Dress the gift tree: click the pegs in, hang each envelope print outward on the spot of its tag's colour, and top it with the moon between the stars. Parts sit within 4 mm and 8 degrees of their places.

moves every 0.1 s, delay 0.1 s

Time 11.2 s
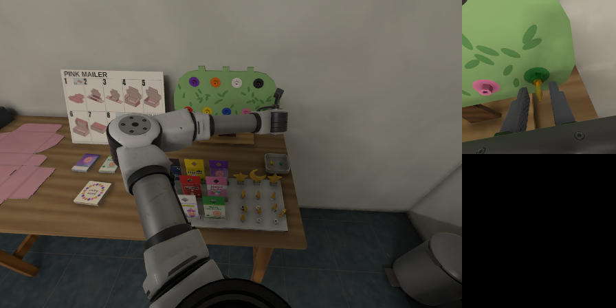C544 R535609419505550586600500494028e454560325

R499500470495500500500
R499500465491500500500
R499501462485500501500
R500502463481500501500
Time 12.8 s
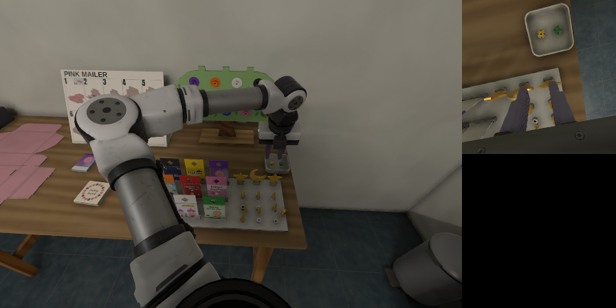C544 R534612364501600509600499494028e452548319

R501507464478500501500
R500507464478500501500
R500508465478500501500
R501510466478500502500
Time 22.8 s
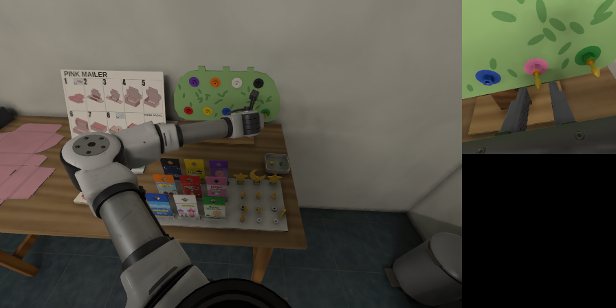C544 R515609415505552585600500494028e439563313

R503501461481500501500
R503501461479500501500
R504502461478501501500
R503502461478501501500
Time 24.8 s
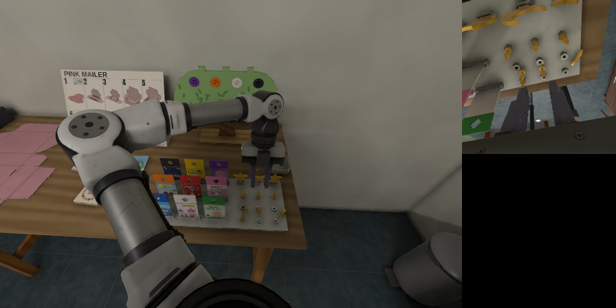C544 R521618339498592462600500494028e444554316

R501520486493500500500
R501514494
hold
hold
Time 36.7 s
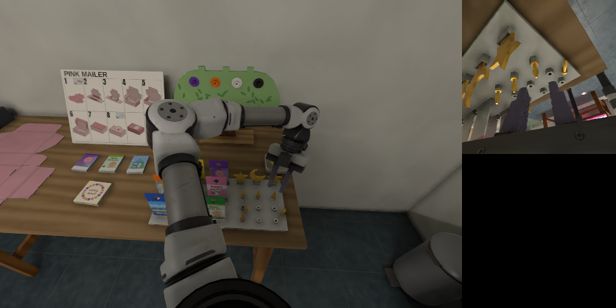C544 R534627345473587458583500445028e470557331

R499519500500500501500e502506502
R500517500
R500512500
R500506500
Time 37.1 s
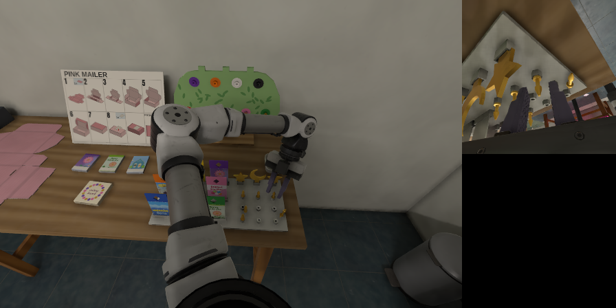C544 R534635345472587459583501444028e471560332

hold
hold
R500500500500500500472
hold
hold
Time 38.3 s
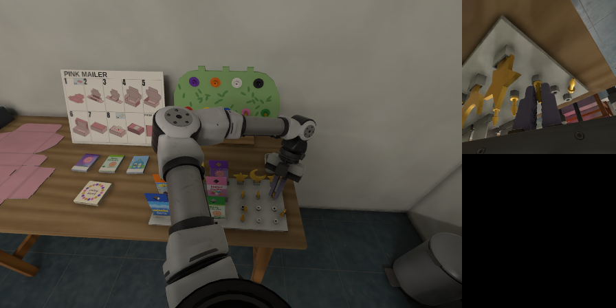C544 R534636345472587459583501444008e472561333

R496469505505499498500
R491463509509497497500
R485462514514496496500
R481466518517495494500
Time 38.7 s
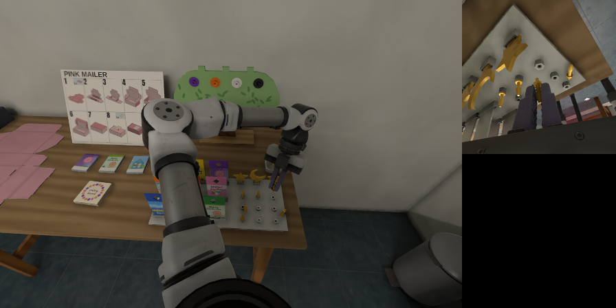C544 R533626347474590464584502446008e468554330

R477471522518495494500
R474475525518495494500e464492476
R473478527519495494500e464498476
R473481528519495493500
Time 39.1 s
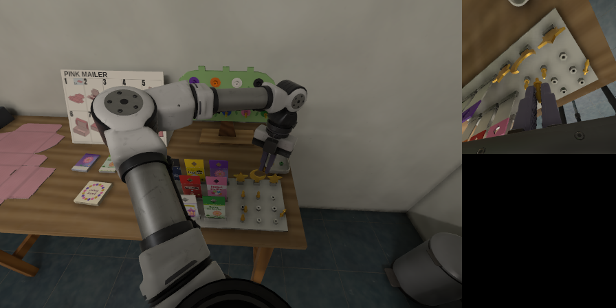C544 R524613355483598485588508452008e455546320

R472483528519495494500e469499475
R472485528519495494500e469512478
R471487530519494494500e470515478
R471488531519494494500
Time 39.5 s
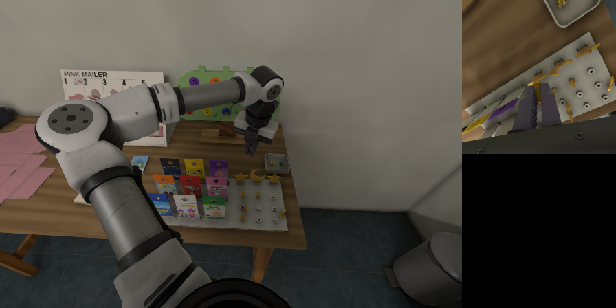C544 R513606366493599510591511461008e442547311

R471489531519495494500
R472491531519495494500
R471493532519495493500
R471495532519495494500
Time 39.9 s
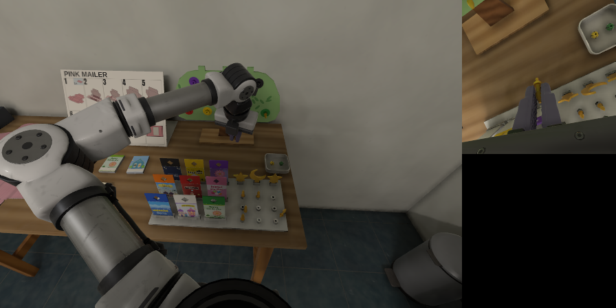C544 R502602379500594535595511471008e431551302

R471496532519495494500
R472498533519495494500
R472500534519495493500
R473502534519495494500
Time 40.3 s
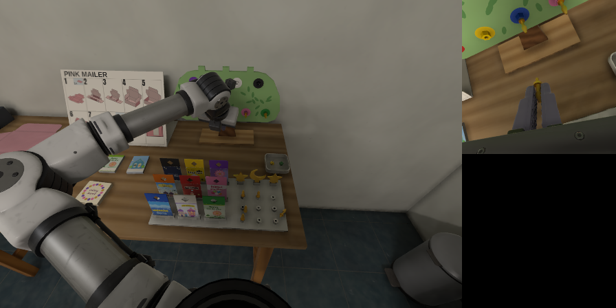C544 R491600392504581558598509480008e424558294

R475505534519494494500e490534491
R476509535519494494500
R479514536518495494500
R482518535516496495500
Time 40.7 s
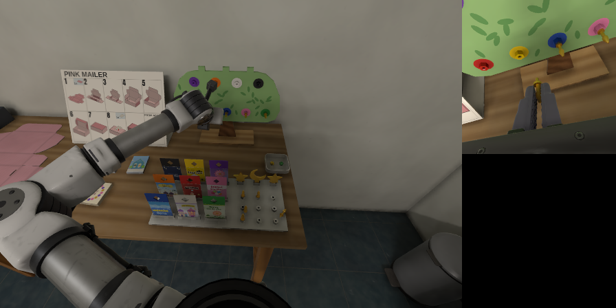C544 R481602406506564577599504489008e420571290

R489518529511497496500
R496515522506498498500
R500508512
hold
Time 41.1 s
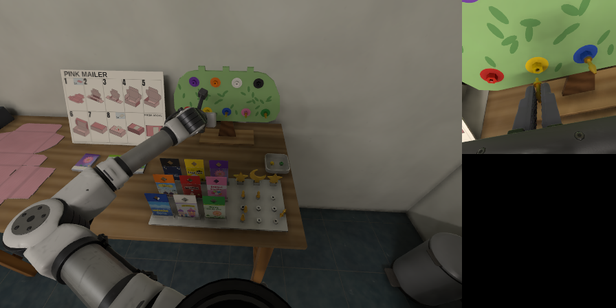C544 R476608417506550586600500493008e421583292

hold
hold
R501501501
R501501504499501500500
R502501505
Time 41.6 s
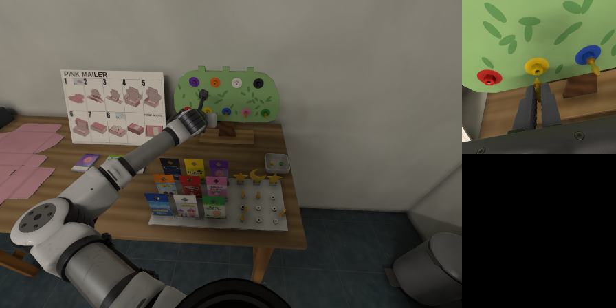C544 R476609418505550587600500494008e422584293

R502501506
R502501506
R500500507
R500500506
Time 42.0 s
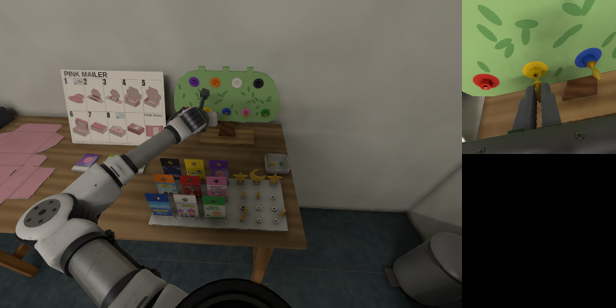C544 R477609421506551586600500493008e423583295

R500499506
R500500506
R500500508
R501500508
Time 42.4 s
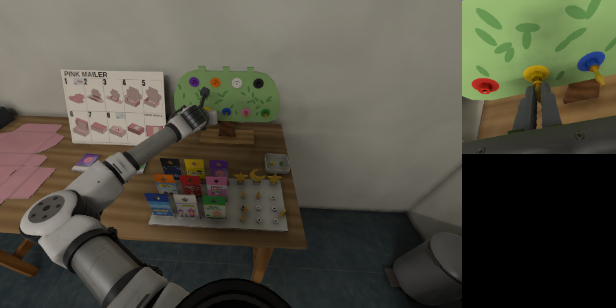C544 R477609423506551586600500493008e424583296

R501500508
hold
hold
R500500501
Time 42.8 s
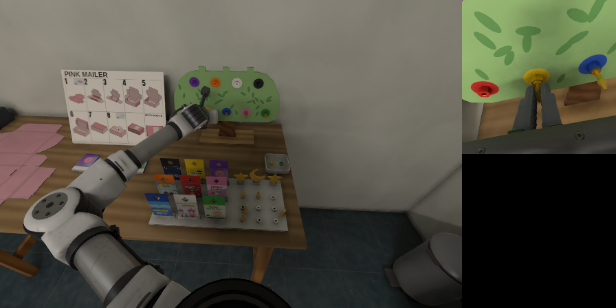C544 R477609424506551586600500493008e425583297

R500500499
R500500498
hold
hold
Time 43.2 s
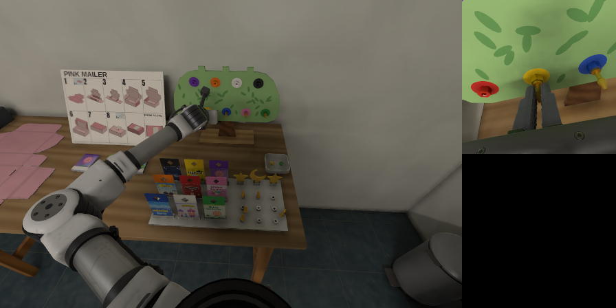C544 R477609424506550586600500493008e424583297

R500500499500500500520
hold
hold
hold
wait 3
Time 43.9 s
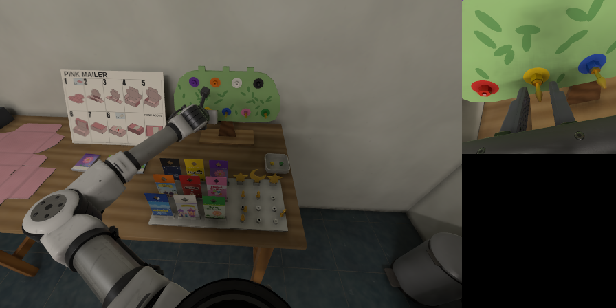C544 R477609423506550586600500493028e424583296

hold
R500500491
R500499482499500500500
R501499470497501501500e488498480
R503497463493502502500e488488480
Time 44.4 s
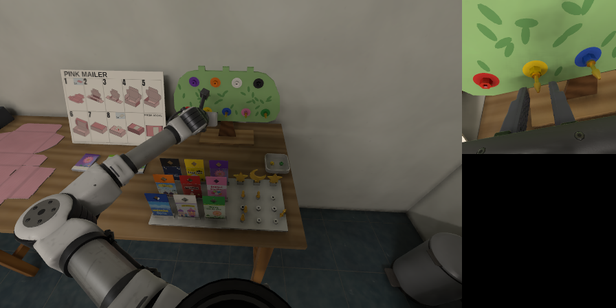C544 R477609419506551586600500493028e423583294

R507497458488503504500
R511495458484505505500
R513496458481506506500
R513496459480506506500
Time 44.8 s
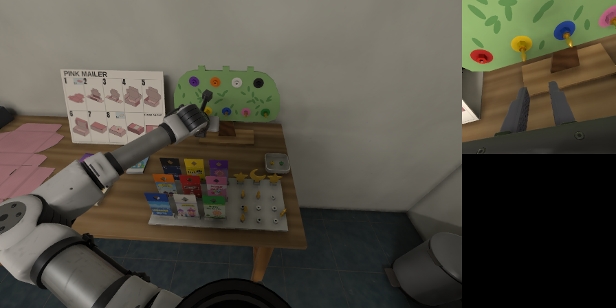C544 R479607403507565576599504488028e419574287

R514496459480505507500
R515496459480505507500
R516497459480505506500e507475505
R516498459480506506500
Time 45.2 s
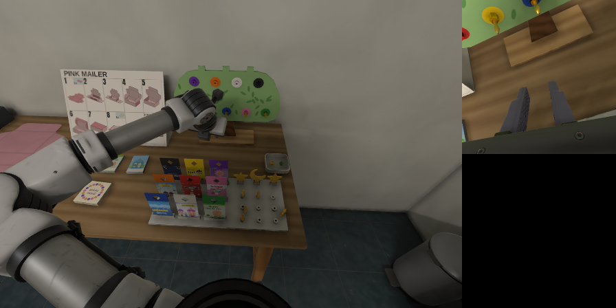C544 R484606386504583556597510479028e420560287

R516498459480506506500
R516498459479506507500
R517499459479505507500
R517500459480505506500
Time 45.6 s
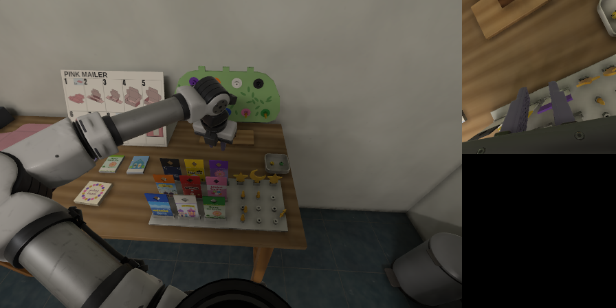C544 R490606370499595532595511469028e423552289

R517501459480505506500
R517502460480506506500
R517504460480506507500
R517505460480506507500
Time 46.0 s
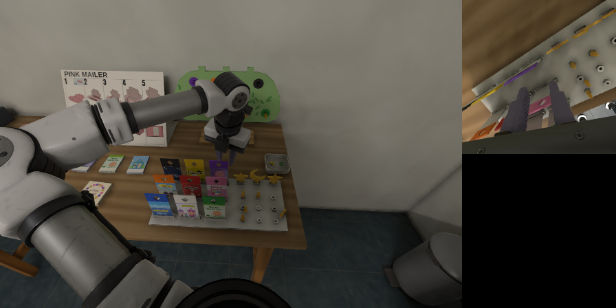C544 R497606354492599507591510460028e428546294

R517507460480505507500
R517510461480505506500
R516514463480505506500
R515519465481505506500
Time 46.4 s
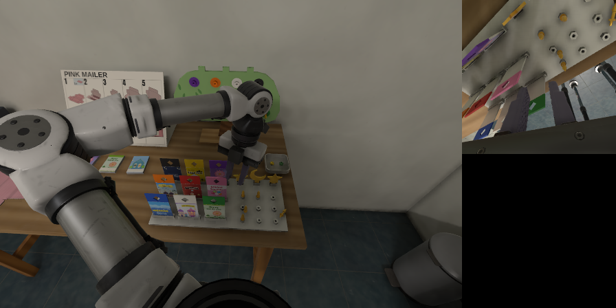C544 R503610338482597481587506451028e435545302

R513527470482505506500
R511532475483504506500
R507531485489503504500
R503525493495501502500
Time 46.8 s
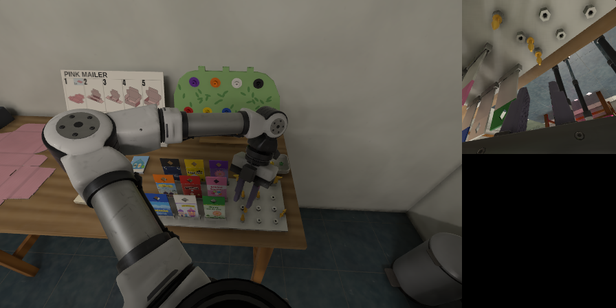C544 R508620327473587460584501445028e442551312

R501515499
R500506500
hold
hold
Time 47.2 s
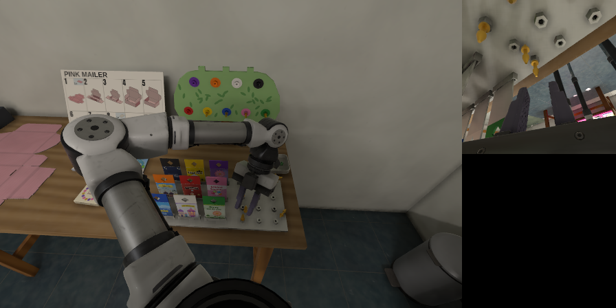C544 R508626326472586458583501445028e444555315

hold
R500507500500501499500e500501500
R499515499
R499520499
R500519500
